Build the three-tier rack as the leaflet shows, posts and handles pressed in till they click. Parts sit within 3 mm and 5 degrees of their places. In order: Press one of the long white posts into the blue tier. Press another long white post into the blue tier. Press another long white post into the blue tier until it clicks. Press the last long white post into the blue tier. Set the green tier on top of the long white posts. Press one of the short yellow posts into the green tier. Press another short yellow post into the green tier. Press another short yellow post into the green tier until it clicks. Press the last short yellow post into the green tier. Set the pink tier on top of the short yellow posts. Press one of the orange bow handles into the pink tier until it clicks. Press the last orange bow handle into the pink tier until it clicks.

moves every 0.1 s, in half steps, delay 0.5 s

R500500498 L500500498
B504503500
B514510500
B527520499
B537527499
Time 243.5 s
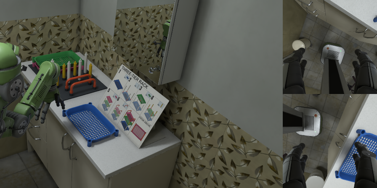C533 R420753576499600503550498586126t518426647i518574647m482574647r482426647e399719506 L368754608505600502589496455126t518574647i518426647m482426647r482574647e315721556

R500504518 L500506518 B542531499
B541530500
B534525500
B522516500
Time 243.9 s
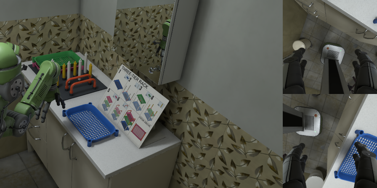C533 R421753581499600504551497586126t518426647i518574647m482574647r482426647e399719513 L368753612505600503589497455126t518574647i518426647m482426647r482574647e315721563

hold
hold
hold
hold
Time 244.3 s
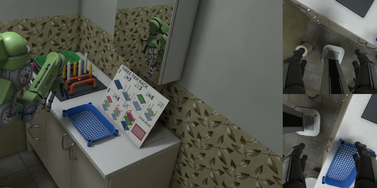C533 R422754608499600502551499586126t518426647i518574647m482574647r482426647e400719534 L369755640505600501589496455126t518574647i518426647m482426647r482574647e317721584

hold
hold
hold
hold
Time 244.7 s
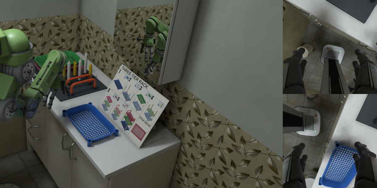C533 R422753605499600503551498586126t518426647i518574647m482574647r482426647e400719536 L369753637505600502589496455126t518574647i518426647m482426647r482574647e316721586

hold
R500496492 L499496494t500499500i500501500m500501500r500499500
R513488491500502500500 L504498501t500494500i500506500m500506500r500494500
R529482492500508498500 L513498512t500488500i500512500m500512500r500488500
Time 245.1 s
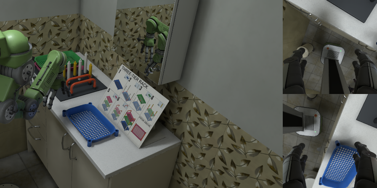C533 R422754607499600503551498586126t518426647i518574647m482574647r482426647e401719536 L369754639505600501589496455126t518574647i518426647m482426647r482574647e317721586

R548484494499518496500 L518496519t500489500i500511500m500511500r500489500
R563488497500528492500 L526494525t500491500i500511500m500511500r500489500
R573494487500534492500 L531492530t500494500i500511500m500511500r500489500
R580496471500536492500 L536488536502500498500t500495500i500511500m500511500r500489500
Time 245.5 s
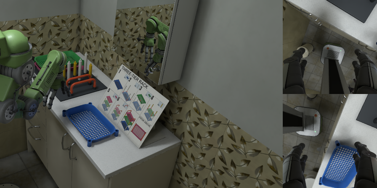C533 R423753606499600503551498586126t518426647i518574647m482574647r482426647e401719536 L370754638505600502589496455126t518572647i518428647m482428647r482572647e317721587

R581498457500538490500 L538484537505502497500t500495500i500511500m500511500r500489500
R581498449502538489500e509518496 L541480539507504494500t500493500i500511500m500511500r500489500e518498519
R582498444502536489500 L538478537509506492500t500492500i500511500m500511500r500489500
R584498442502536489500 L536474537511506492500t500492500i500511500m500511500r500489500
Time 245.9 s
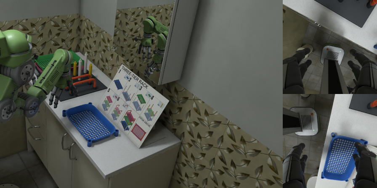C533 R436750604504600502566496575126t518426647i518574647m482574647r482426647e403717538 L375753644505600501589496455099t518558647i518443647m482443647r482557647e322719592

R584498442504536489500 L534470538514506489500t500491500i500512500m500512500r500488500
R584500442504536489500 L534468538516508489500t500491500i500512500m500512500r500488500
R584498442504536489500 L532468538516510489500t500492500i500511500m500511500r500489500
R584498442504536489500e520502498 L532468536516510487500t500489500i500506500m500506500r500494500
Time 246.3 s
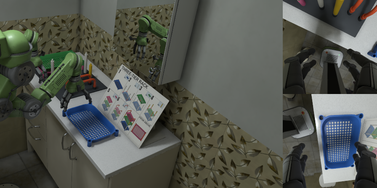C533 R454750594510599502584490554126t518426647i518574647m482574647r482426647e405720538 L384749652508600505588495452077t518550647i518457647m482457647r482543647e329718599

R582498442506536489500 L532468536518508486500t500488500i500504500m500504500r500496500
R580498441506536489500 L532468536518508488500t500498499i500503499m500503499r500497499
R578498441508536488500 L534470536518510488500t500488496i500521493m500521493r500479493
R572498442508536488500 L534472536518510488500t500497500i500501500m500501500r500499500
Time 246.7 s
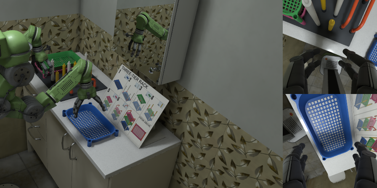C533 R472750582517598501594483529126t518426647i518574647m482574647r482426647e408722537 L392743661516598514584494446052t518539647i518471647m482471647r482529647e334718604

R566498442508534488500 L532476536518508490500t500497501
R560500443508534488500 L532478536518508490500t500501502
R553498442510536488500 L532484536518508488500
R550498443510536488500 L532490536518508488500t500499500i500498500m500498500r500502500
